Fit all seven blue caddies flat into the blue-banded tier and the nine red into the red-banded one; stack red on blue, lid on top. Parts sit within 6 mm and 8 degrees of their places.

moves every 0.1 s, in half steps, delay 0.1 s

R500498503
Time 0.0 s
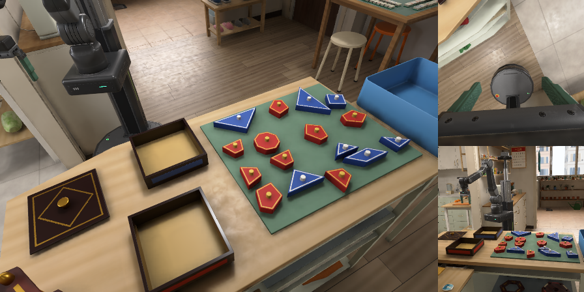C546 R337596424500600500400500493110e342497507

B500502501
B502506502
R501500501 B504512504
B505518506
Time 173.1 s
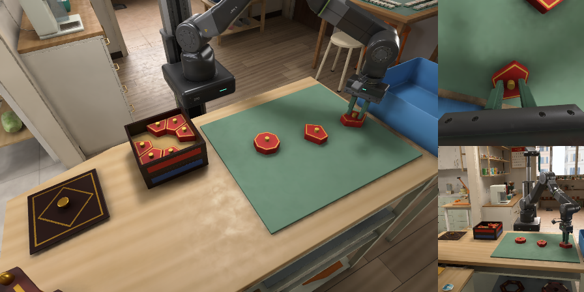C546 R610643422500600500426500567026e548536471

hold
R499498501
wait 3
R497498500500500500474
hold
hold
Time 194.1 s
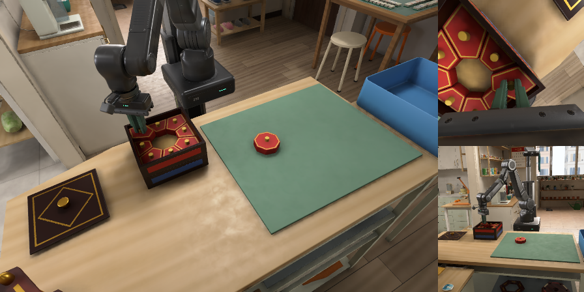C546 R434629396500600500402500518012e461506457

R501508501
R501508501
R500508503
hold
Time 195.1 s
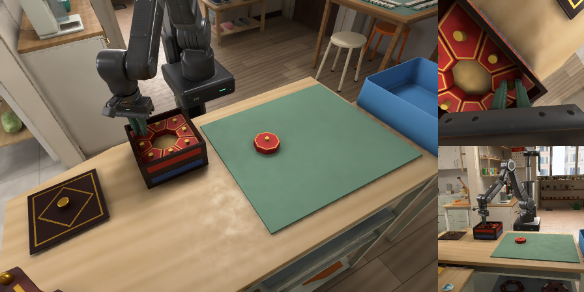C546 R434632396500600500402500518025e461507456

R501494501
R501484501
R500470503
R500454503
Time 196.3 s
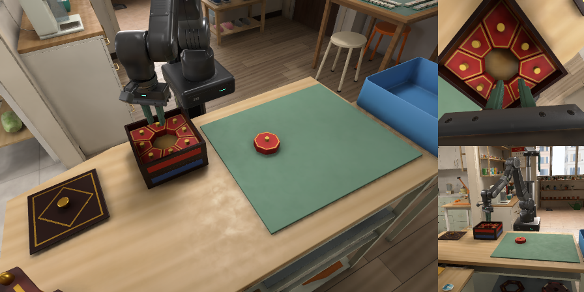C546 R453621396499600500402499517025e471502465

R591500501
R589498502
R589498502499498499500
R591498501
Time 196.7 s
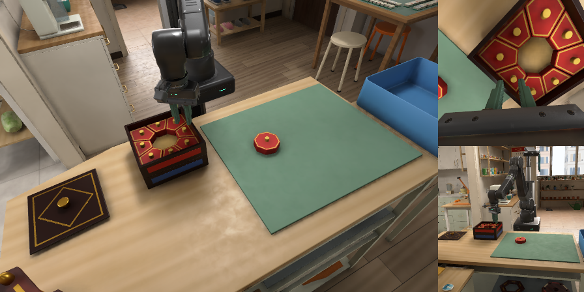C546 R473621396499600500401499517025e479502466

R591498501
R589500502
R589500502
R589500502501498499500
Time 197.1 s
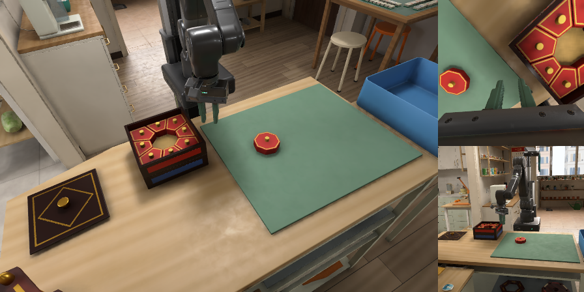C546 R493621396499600500401499517025e487503467

R589502502
R589508502
R589524502
R588544501
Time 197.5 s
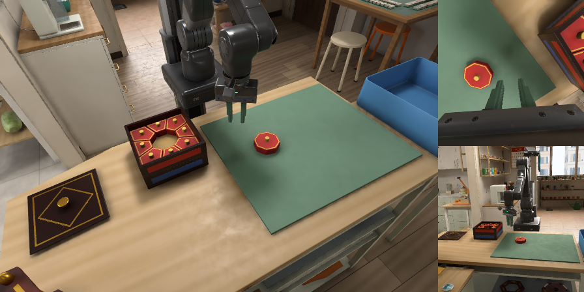C546 R513623396499600500401499516025e496506464

R581552500
R566548502499498499500
R547536502
R527520502
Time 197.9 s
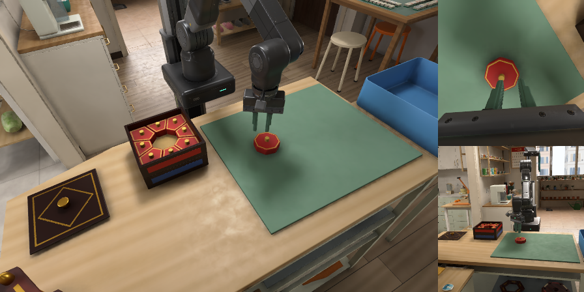C546 R530634396499600500401499515025e506512459

R513510502
hold
hold
R499498501
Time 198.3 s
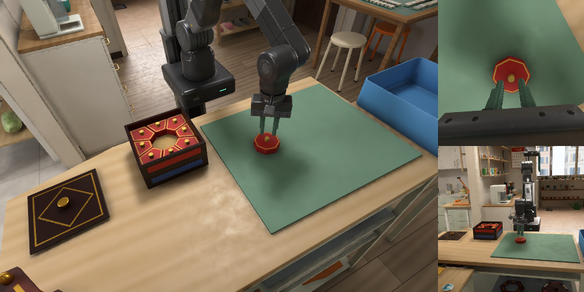C546 R533636396500600500401500515025e508513458

hold
hold
hold
R497498500
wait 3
R497506503
R497514503
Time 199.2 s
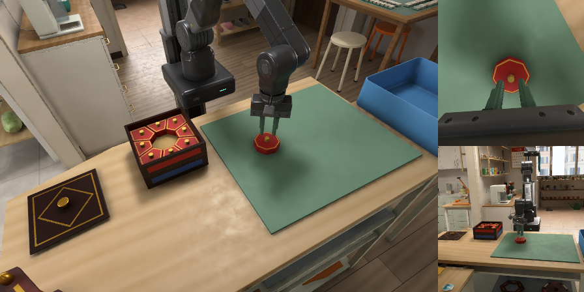C546 R532636396500600500401500515025e508513458

R499526501
R499532501
R499526501
R499514501
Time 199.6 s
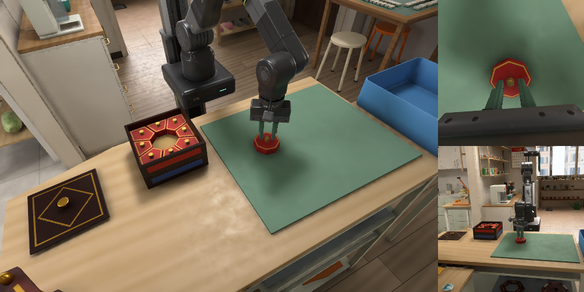C546 R532641396500600500401500515025e509515456

R499504501
hold
hold
R500498500500500500474
hold
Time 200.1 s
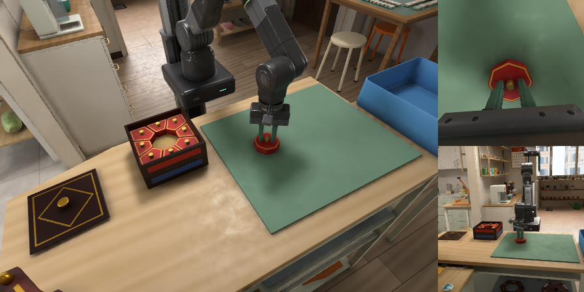C546 R532643396500600500401500515025e510516455

R499500501
hold
hold
hold
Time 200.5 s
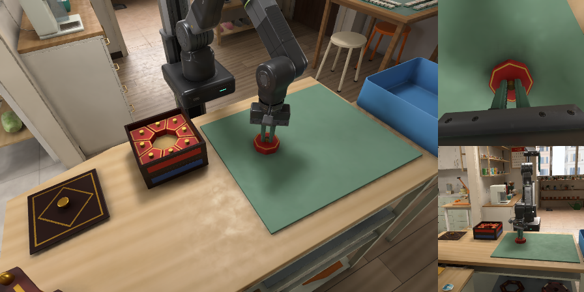C546 R532643396500600500401500515013e510516455

R499494501
R499484501
R499462501
R499438501
R494424503
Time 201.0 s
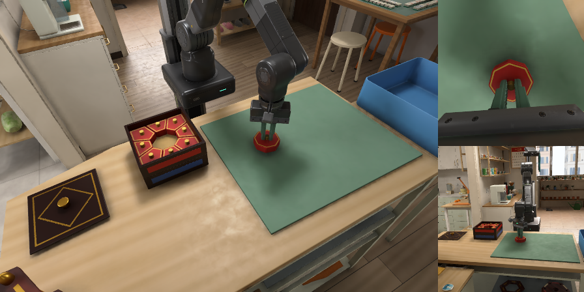C546 R532638396500600500401500515013e507513458

R484420501
R465422498500498500500
R439428495500494500500
R421442496500492500500
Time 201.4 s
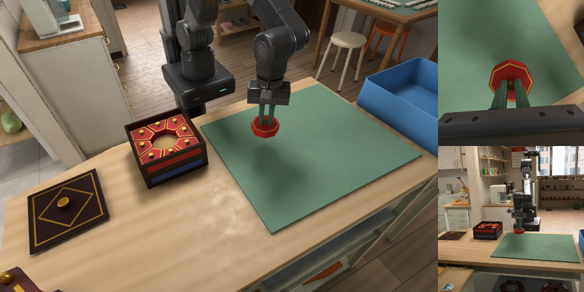C546 R527621396500600500401500514013e498506466

R411464495500494500500
R410482493500494500500
R408492495501492501500
R407496496501492501500
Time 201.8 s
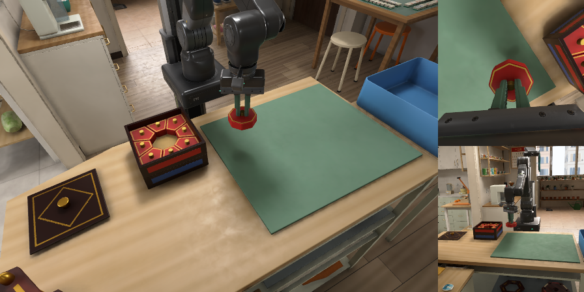C546 R507614394501600500400501508013e489502468

R407498496499492501500
R408498495499492501500
R410498496500492500500
R410500496500492500500
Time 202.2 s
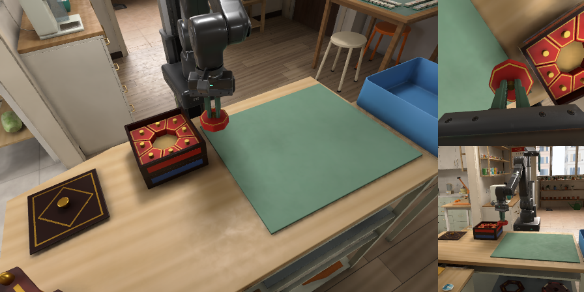C546 R487614393500600500400500502013e481501468

R408498495499492501500
R408500495499494501500
R410504496501494501500
R418510496501492501500
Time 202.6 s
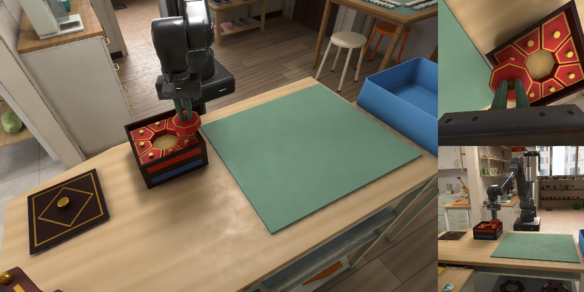C546 R466614391501600500400501496013e474502466

R432514496499494501500
R451514498499496501500
R472510500
R487504501
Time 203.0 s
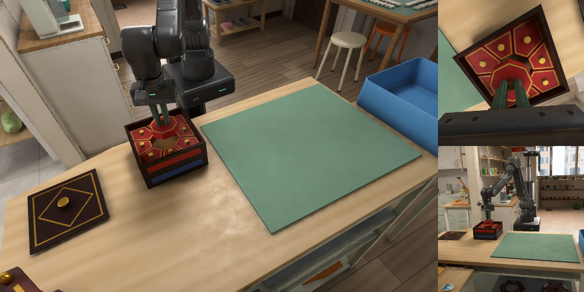C546 R453617390500600500400500492013e470503462

hold
hold
hold
hold
hold
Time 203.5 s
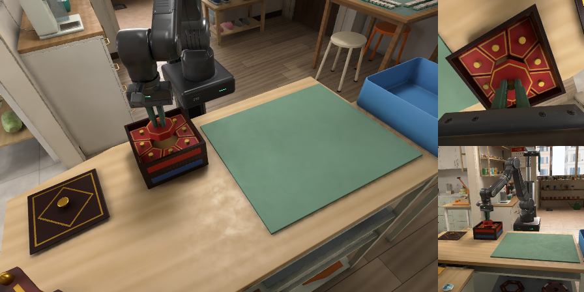C546 R452618390500600500400500492013e470504462

R503498503
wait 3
R501500501
R501504501
R501508501
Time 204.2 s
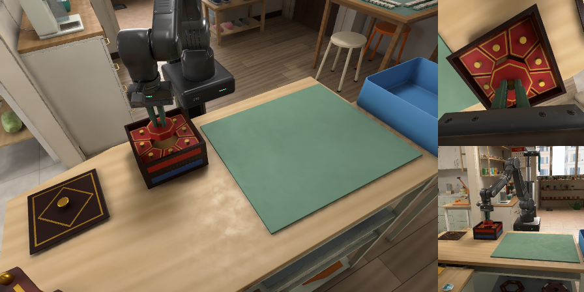C546 R452618390500600500400500492013e470504462

R500508503
R500508503
R500508503
R500508503
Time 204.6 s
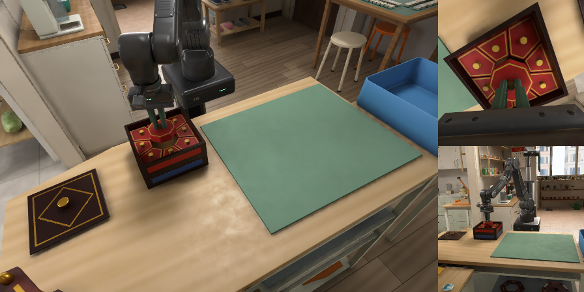C546 R452620390500600500400500492013e470504460

R501508501
R501508501
R501508504
R501508504
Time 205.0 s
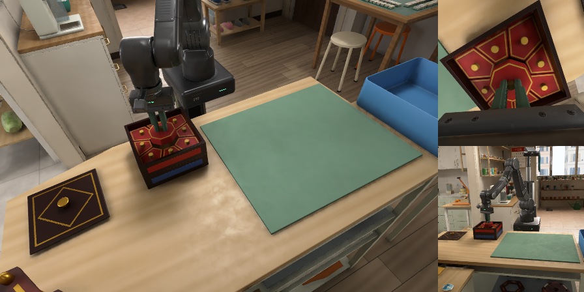C546 R452623390500600500400500492013e470505459

R500508503
R501508501
R500510503
R500510503
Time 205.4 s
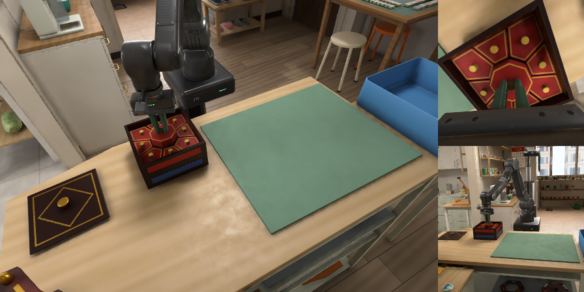C546 R452625390500600500400500492013e470506458

R500508503
R501506501
R501508501
R501508501
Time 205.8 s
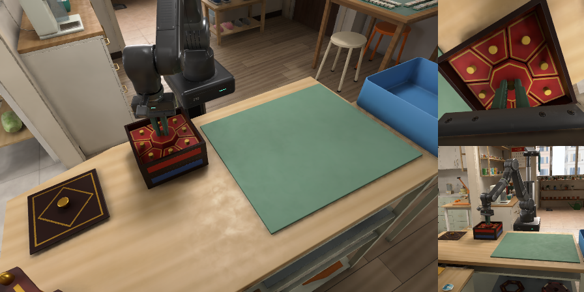C546 R452627390500600500400500492013e470506457

R500508503
R500508503
R500508503
R500508503
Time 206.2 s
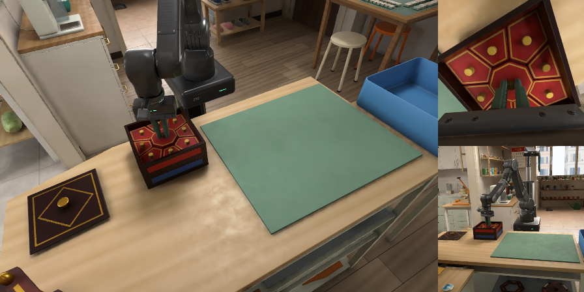C546 R452630390500600500400500492013e470507455

R500508503
R501506501
hold
hold
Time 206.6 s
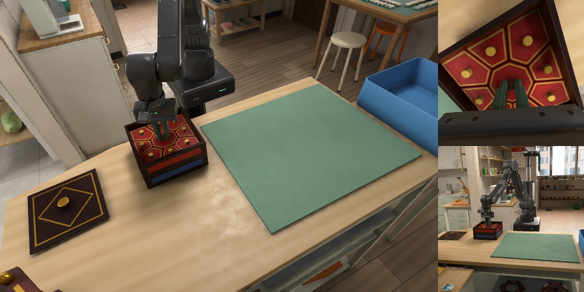C546 R452631390500600500400500492013e470508454

R500500503500500500529
hold
hold
hold
hold
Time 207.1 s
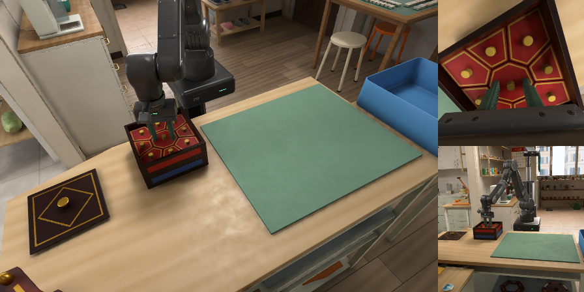C546 R452632390500600501400500492042e470508454

hold
R501496501
R501490501
R501478501
R500462503
R500450503
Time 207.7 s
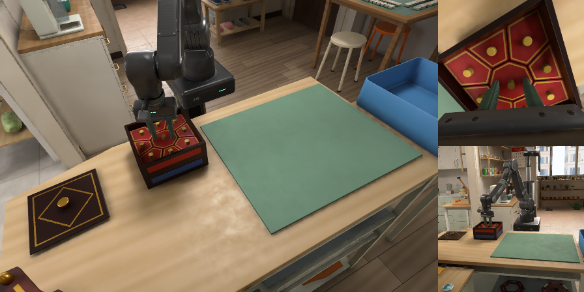C546 R452628390500600501400500492042e470506457

R494458497
R483476491
R466490477
R450496465500502500500
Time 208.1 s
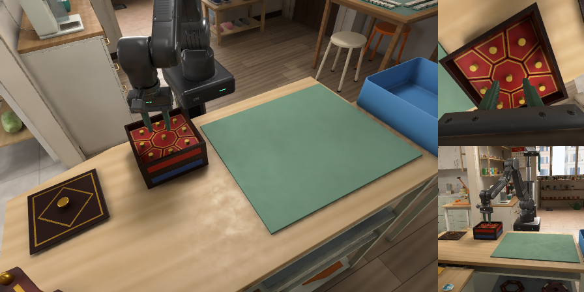C546 R450621388500600500400500492042e468506458

R440500458
R435500457499502501500
R434500455499502501500
R434498455500502500500
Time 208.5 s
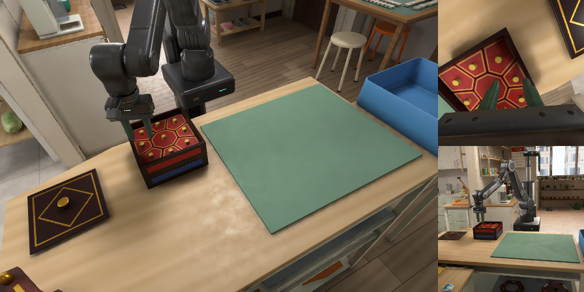C546 R436621379500600500400500493042e462511449

R434498455
R434498455499502501500
R434498455499504501500
R434498455
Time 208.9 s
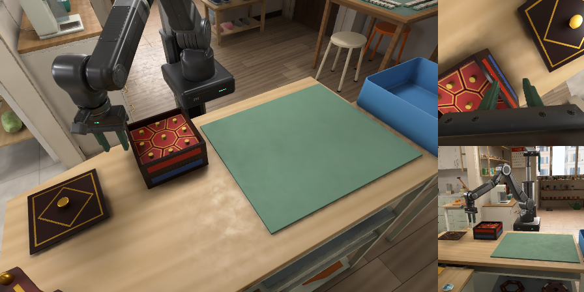C546 R421621368500600500400500495042e454519441

R434498455
R434500455499502501500
R434508455
R435520454499502499500
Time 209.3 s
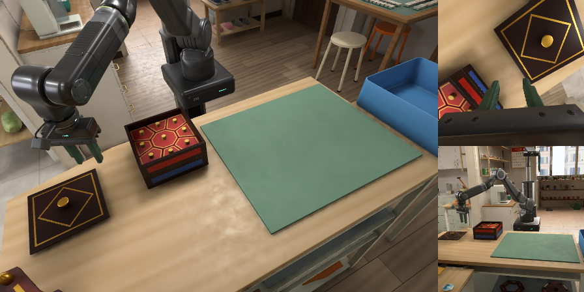C546 R406622358500600500400500497042e446529432

R434542455499502499500
R435562457499502501500
R445562464499502501500
R459552473
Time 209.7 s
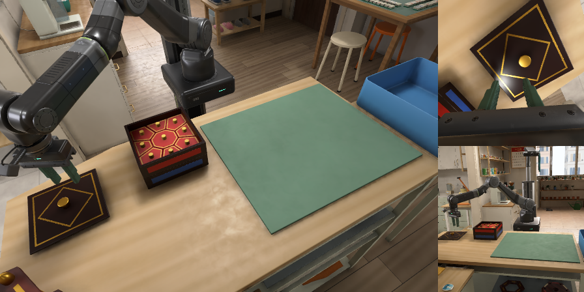C546 R392632347500600500400500498042e437547422

R473534484
R486518491
R494506497
hold
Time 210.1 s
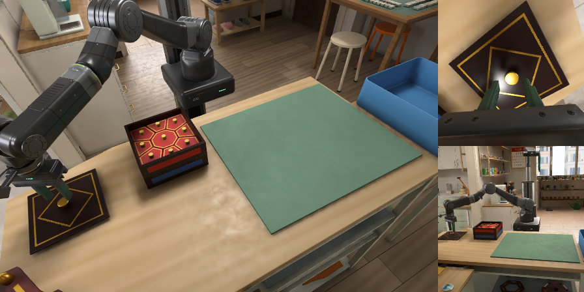C546 R386639344500600500400500498042e434554419

hold
hold
R500506503
R500516503
R501530501
